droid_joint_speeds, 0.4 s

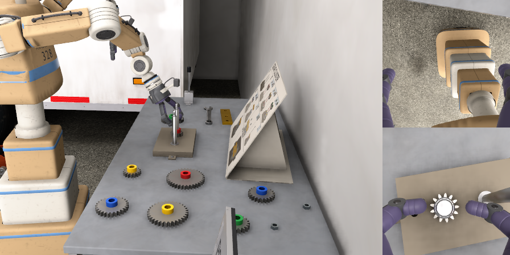R joints 104 3 -125 82 -65 -16 -77, 543 -179 68, 51 -22 -84, -40 -92 0, 44, tips 0 -30 130, 0 30 131. L joints 139 18 -107 116 -69 39 -82, 314 148 254, 0 0 -100, 0 -100 0, 126, tips 0 75 146, 0 -74 147. Torso joints 486. Base. Camera 427 -1492 562, 11 93 -36, 99 -12 1

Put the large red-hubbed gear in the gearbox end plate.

[0.39, 0.13, 0.20, 0.15, -0.28, 0.28, 0.01, 0.65, 0.000, 0.000, 0.000, 0.000, 0.000, 0.000, 0.00, 0.00, 0.00, 0.00, 0.00, 0.00, 0.00, 0.00, 0.000, 0.000, 0.000, 0.000, 0.000, 0.000, 0.000, 0.000, 0.000, 0.000]
